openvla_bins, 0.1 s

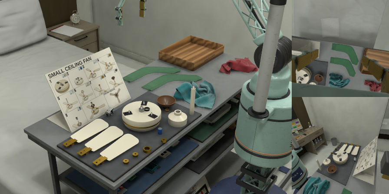R -81 -429 2181, 0 86 51, 63 -39 67, 176. Base. Camera 1885, 0 -86 -51

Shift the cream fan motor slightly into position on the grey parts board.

128 128 128 128 128 128 255 128 119 136
